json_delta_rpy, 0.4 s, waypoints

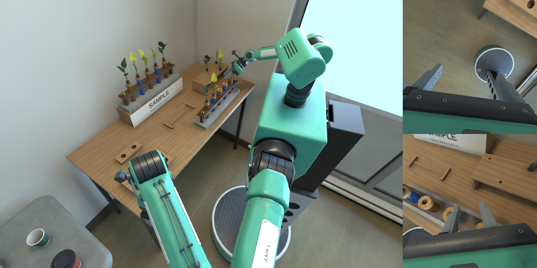R 434 -607 1034, 67 25 -70, 34 -94 0, 38. L 364 432 1223, 0 0 -100, 0 -100 0, 110. Base. Camera 157 639 1852, 23 -62 -75, -94 -35 0

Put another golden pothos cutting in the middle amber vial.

{"right": {"position": {"x": 33.0, "y": -143.3, "z": -31.5}, "rotation": {"roll": 0.0, "pitch": 0.1, "yaw": -24.4}}, "left": {"position": {"x": 0.3, "y": 0.0, "z": -0.3}, "rotation": {"roll": -0.1, "pitch": 0.1, "yaw": 0.0}}, "base": {"forward": -0.2, "left": -0.2, "turn_left": 0.0}}
